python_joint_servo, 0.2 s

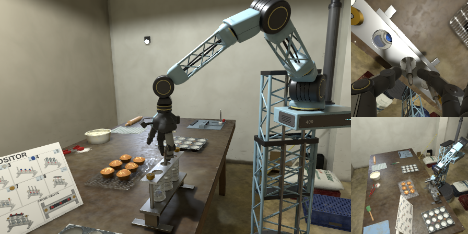R joints 53 50 -34 87 29 52 66, 244 -733 234, -6 -2 -100, -94 -32 6, 30, tips 0 -28 175, 30 124 158, 0 25 178, -30 122 159. Torso joints 720. Base. Camera 1139 -768 566, -98 9 -20, 10 99 -3
arm.servo_j([0.919, 0.866, -0.600, 1.521, 0.499, 0.909, 1.155])
arm.gripper.move(0.030)
arm.move_thumb(0.000, -0.028, 0.175)
arm.move_index(0.030, 0.124, 0.158)
arm.move_middle(0.000, 0.025, 0.178)
arm.move_ring(-0.030, 0.122, 0.159)
torso.move(0.720)
base.move(0.000, 0.000, 0.000)

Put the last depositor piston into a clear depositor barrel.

arm.servo_j([0.912, 0.835, -0.619, 1.506, 0.480, 0.955, 1.165])
arm.move_middle(0.000, 0.026, 0.178)
arm.move_ring(-0.030, 0.124, 0.157)
